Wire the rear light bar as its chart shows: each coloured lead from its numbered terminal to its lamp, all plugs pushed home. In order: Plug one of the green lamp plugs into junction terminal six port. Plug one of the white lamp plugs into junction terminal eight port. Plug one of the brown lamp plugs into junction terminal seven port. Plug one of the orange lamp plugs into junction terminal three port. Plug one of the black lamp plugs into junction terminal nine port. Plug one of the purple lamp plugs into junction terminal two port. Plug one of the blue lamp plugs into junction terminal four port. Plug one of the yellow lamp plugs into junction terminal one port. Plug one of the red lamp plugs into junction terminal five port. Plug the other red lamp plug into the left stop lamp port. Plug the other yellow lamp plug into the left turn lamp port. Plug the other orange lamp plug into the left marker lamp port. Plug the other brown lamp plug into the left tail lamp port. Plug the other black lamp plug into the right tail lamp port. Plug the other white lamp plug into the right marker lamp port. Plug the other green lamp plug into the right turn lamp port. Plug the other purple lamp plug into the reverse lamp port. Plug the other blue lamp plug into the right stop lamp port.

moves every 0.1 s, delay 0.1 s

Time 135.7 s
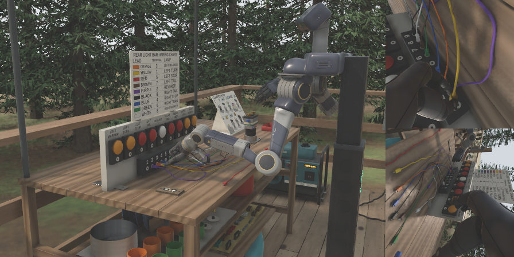C512 R602567785437571533454500411096t515488623i521606624m504606625r487607622l472604602e687571749 L467624644419558511468473409001t515464623i516441625m507455563r490457556l478458551e567600583

L475515498501518497500
L481510502501511498500
L486504504t500491497i501509497l500500499
L493501502t500492498i501508498
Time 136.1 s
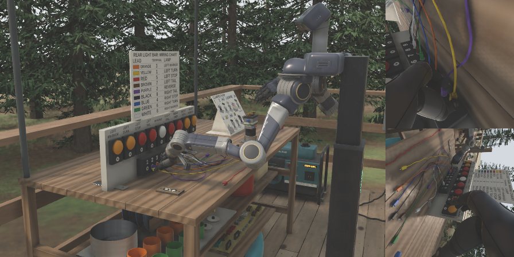C512 R602567785437571533454500411096t515488623i521606624m504606625r487607622l472604602e687571749 L460628646423560522455475414001t515464623i516441625m507455563r490457556l478458551e555593582

Lt500497499i501504499
Lm500500501r500500501l501501501
Lm500500502r500501501
Lt500495499l501501502
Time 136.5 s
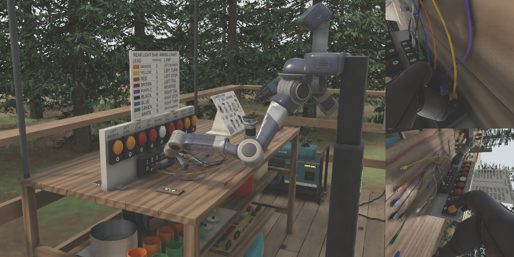C512 R602567785437571533454500411096t515488623i521606624m504606625r487607622l472604602e687571749 L459628646423559522456475414002t515465623i516441625m507455564r490457557l478459552e554592583

L499500501
L496499503
L494499503
L493499503
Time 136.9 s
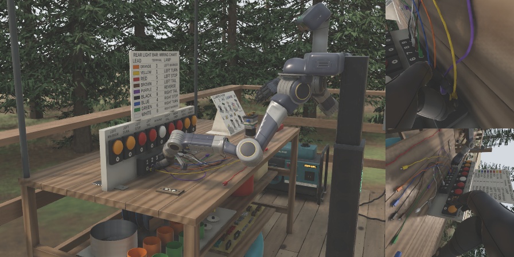C512 R602567785437571533454500411096t515488623i521606624m504606625r487607622l472604602e687571749 L457628647423560522456475414002t515465624i516440625m507455565r490458557l478459552e552591584

L495499502
hold
hold
Lt501494499i501507498m500501501r500500501
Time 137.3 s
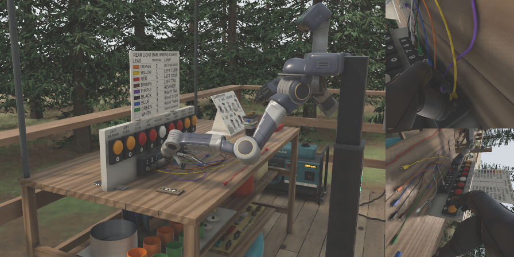C512 R602567785437571533454500411096t515488623i521606624m504606625r487607622l472604602e687571749 L456628648423560522456475414002t515465624i516440625m507455565r490458557l478459552e551590584

L499500499t501490497i501512496
L498500500t502488496i502513495m500500499r500499499l500499499
L497499500t501488496
L495498500t501485494i503516494
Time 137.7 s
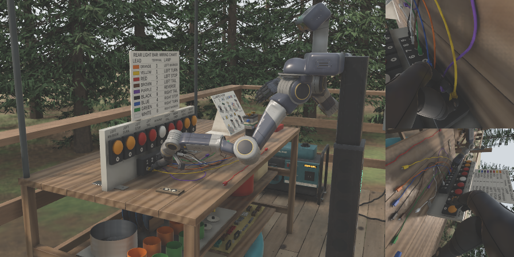C512 R602567785437571533454500411096t515488623i521606624m504606625r487607622l472604602e687571749 L455628648423560522456475414001t516464624i516441625m507455564r490457557l478458552e551590585

L495498500t501482493i503518493m500500499
L496499500t501479491i503521491
L497499500500500501500t502477490i504524489
Lt502474488i504527487
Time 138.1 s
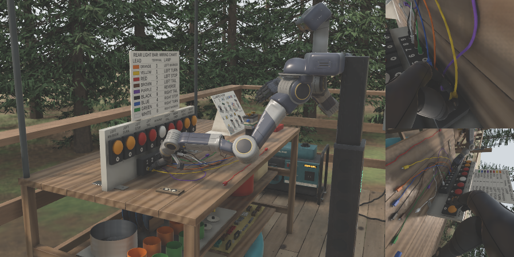C512 R602567785437571533454500411096t515488623i521606624m504606625r487607622l472604602e687571749 L455628648423560522455474414000t516463623i516441625m507455563r490457556l478458551e550590585

Lt503473488i506528487
Lr500500499l500500499
L497498500
L496498500
L494498500
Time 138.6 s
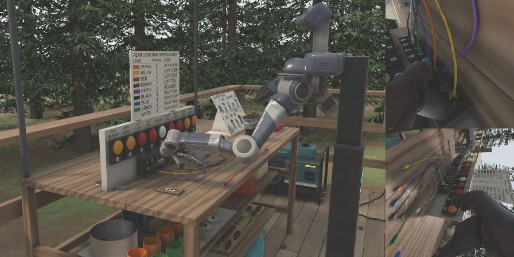C512 R602567785437571533454500411096t515488623i521606624m504606625r487607622l472604602e687571749 L455628648423560522455474414000t516463623i516442625m507455563r490457556l478458551e550589585

L493498500
L493497501
L492497501
L491498500
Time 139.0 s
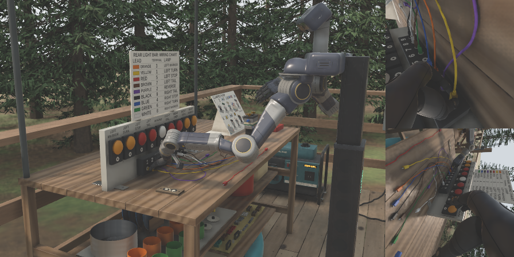C512 R602567785437571533454500411096t515488623i521606624m504606625r487607622l472604602e687571749 L454628648423560523455474415000t517463623i516442625m507455563r490457556l478458551e549589586

L490498500
hold
Lt501473488
hold
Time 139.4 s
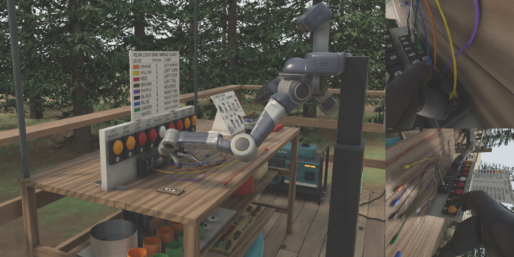C512 R602567785437571533454500411096t515488623i521606624m504606625r487607622l472604602e687571749 L453628649423560523455475415000t517463623i516441625m507455563r490457556l478458551e548588586

hold
L497499499500499501500t500486495i503515495
L501500499t500501500i500501500
L501500499t500502500i500499500
L501500499t500502500i499497500
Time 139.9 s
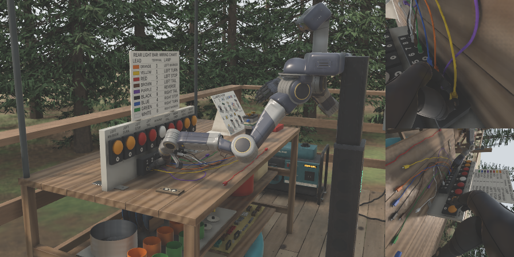C512 R602567785437571533454500411096t515488623i521606624m504606625r487607622l472604602e687571749 L454628649423560522455474414003t516465624i516440625m507455563r490457556l478458551e549589586

Lt500503500i499496500
Lt500506500i500495500m500500502r500501502l500501501
Lt499506500m500501505r500503503l501503503
Li500498500m500501504r500502506l500501504
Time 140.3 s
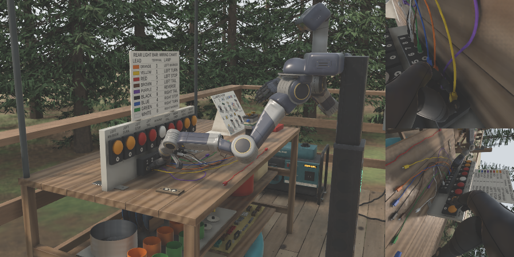C512 R602567785437571533454500411096t515488623i521606624m504606625r487607622l472604602e687571749 L454628648423559522456474414010t516470624i516436625m507456565r490458557l478459552e549589585

Li499498500m499501507r500501504l501501503
Lr500500503l501500506
L502499500i499498501m499500505r500499504
Li499497501m500500502
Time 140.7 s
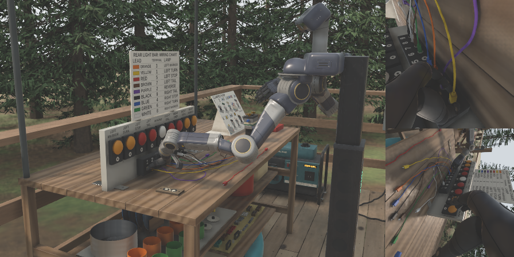C512 R602567785437571533454500411096t515488623i521606624m504606625r487607622l472604602e687571749 L454628648423560522456474414011t516472624i515435625m506457572r490459562l479461558e549589585

Lm500500502r500500502
Lm500499502r500500502
Lr500501501
Lr500501501
L502498500
L504497499r500500501
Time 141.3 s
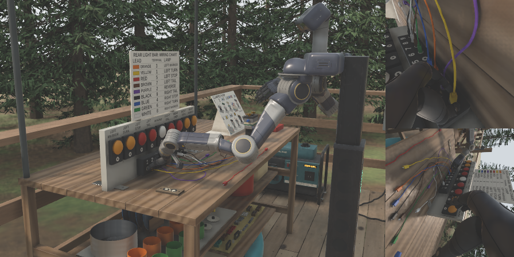C512 R602567785437571533454500411096t515488623i521606624m504606625r487607622l472604602e687571749 L454627648423560522456474414012t515472624i515434626m506456574r490460566l479461559e549589585

L508493496i499497500
L512489493
L516486492499495501500i500501500
L518484492498485502500
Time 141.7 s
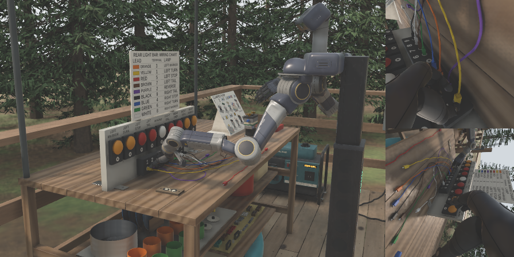C512 R602567785437571533454500411096t515488623i521606624m504606625r487607622l472604602e687571749 L459623646422559519458473413013t515472624i515432626m506456575r490460566l479460559e554592582

L521484493498478502500
L523486494498475503500
L525490495497474503500
L527494496497474501500
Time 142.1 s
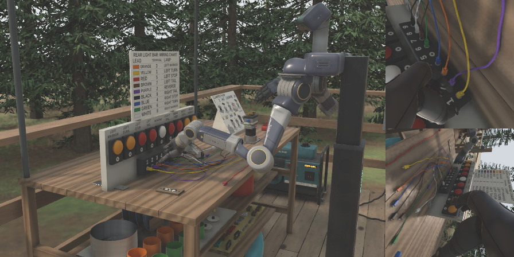C512 R602567785437571533454500411096t515488623i521606624m504606625r487607622l472604602e687571749 L468618642418556489492469405013t515472624i515433626m506456574r490460566l479460559e567600584

L529497496497475500500
L530499495497474500500
L532500494498474499500
L533501494499474498500
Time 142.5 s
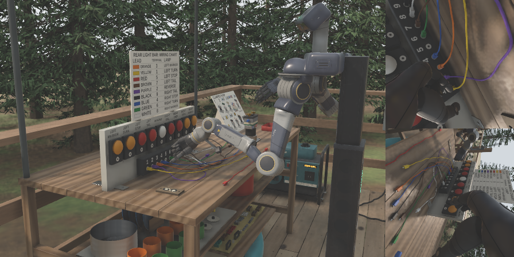C512 R602567785437571533454500411096t515488623i521606624m504606625r487607622l472604602e687571749 L482617639429556457527466410013t515472624i515433626m506456574r490460566l479460559e577606592

L535502493500474497500
L537502492502474497500
L541503491505475497500
L545503490508476497500
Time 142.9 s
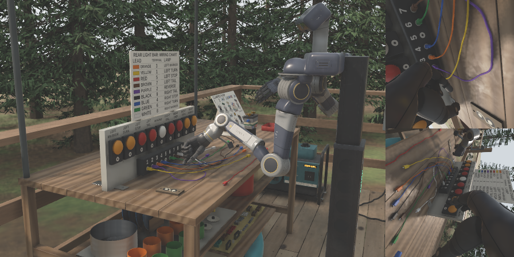C512 R602567785437571533454500411096t515488623i521606624m504606625r487607622l472604602e687571749 L501617635455562436561469427013t515472624i515433626m506456574r490460566l479460559e584608597

L548502488511478498500
L551502487514480500500
L551503487516482502500
L548503488516485505500e582487513
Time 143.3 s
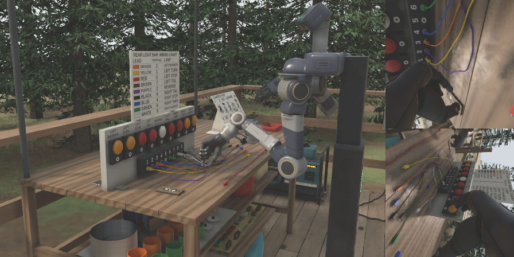C512 R602567785437571533454500411096t515488623i521606624m504606625r487607622l472604602e687571749 L523619630472576441581485443013t515472624i515433626m506456574r490460566l479460559e608609602

L542502488514487507500e576479504
L534502490510490507500
L523502492506494505500
L510501496
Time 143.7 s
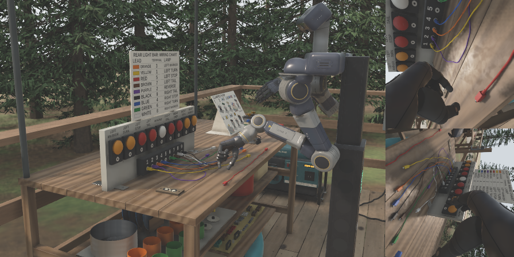C512 R602567785437571533454500411096t515488623i521606624m504606625r487607622l472604602e687571749 L536619627472581448588500452013t515472624i515433626m506456574r490460566l479460559e636600603

hold
hold
hold
hold
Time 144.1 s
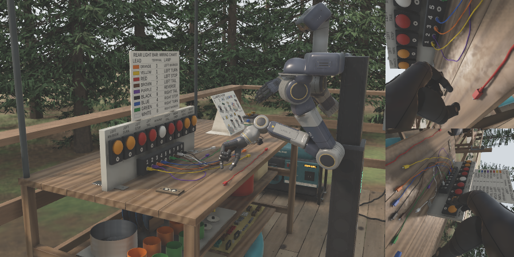C512 R602567785437571533454500411096t515488623i521606624m504606625r487607622l472604602e687571749 L536619627472581448588500452013t515472624i515433626m506456574r490460566l479460559e636599602

hold
L500500498
hold
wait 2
L501510500495499503500
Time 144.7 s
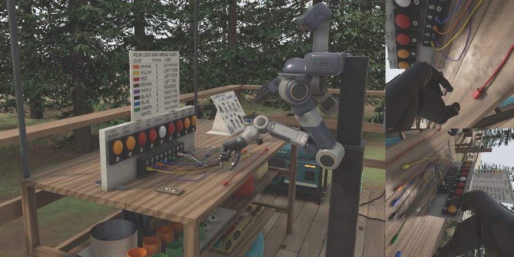C512 R602567785437571533454500411096t515488623i521606624m504606625r487607622l472604602e687571749 L536619627472581448588500452013t515472624i515433626m506456574r490460566l479460559e636599603

L501520501489498506500
L501524502486497508500
L501523502486498508500
L500522501490499505500
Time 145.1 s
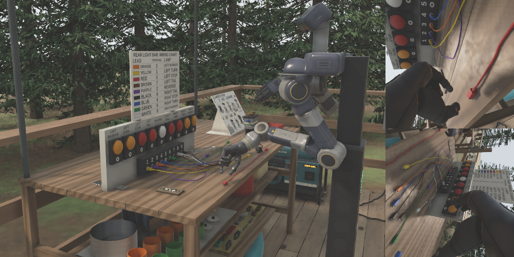C512 R602567785437571533454500411096t515488623i521606624m504606625r487607622l472604602e687571749 L536627627467568435589500455013t515472624i515433626m506456574r490460566l479460559e637599601

L500521500495499503500t499498501i500504500
L500517499t500499500i501506499r500500499
L501513499t500493499i501511498m500500498r500500498l500500499
L501507499t500499500i500503499m500501500r499500500l500501500
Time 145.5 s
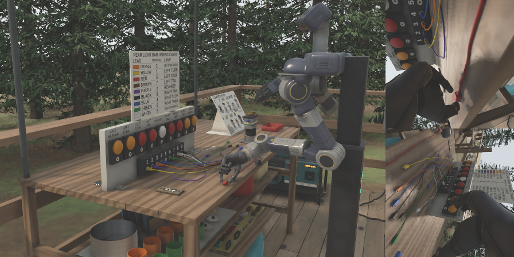C512 R602567785437571533454500411096t515488623i521606624m504606625r487607622l472604602e687571749 L536636628465562430590501456008t515470624i516439625m506456574r490460566l479460559e636600600

Lt500499500i500498500r500500501
Lt500501501i499495501m500500501r500500501l500500501
L500500498t500498501i500502501
Lt500496500
